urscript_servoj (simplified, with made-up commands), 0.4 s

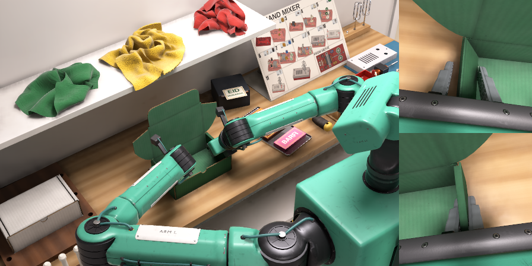R joints 81 12 -92 94 -138 80 -98, 662 63 28, 63 5 -78, 8 -100 0, 9. L joints 90 54 -102 114 -135 65 -106, 652 267 40, 65 4 -76, 2 -100 -4, 40. Torso joints 576. Base. Camera -438 685 1211, 67 -35 -66, -51 -86 -6
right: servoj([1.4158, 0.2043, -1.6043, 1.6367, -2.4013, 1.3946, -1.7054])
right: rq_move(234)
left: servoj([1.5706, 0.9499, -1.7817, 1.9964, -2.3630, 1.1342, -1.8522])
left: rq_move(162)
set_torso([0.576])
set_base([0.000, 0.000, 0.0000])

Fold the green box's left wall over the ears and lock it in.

right: servoj([1.4066, 0.2058, -1.6155, 1.6349, -2.4274, 1.3772, -1.6985])
right: rq_move(240)
left: servoj([1.5708, 0.9563, -1.7872, 1.9923, -2.3577, 1.1228, -1.8780])
left: rq_move(163)
set_base([0.000, 0.000, -0.0001])
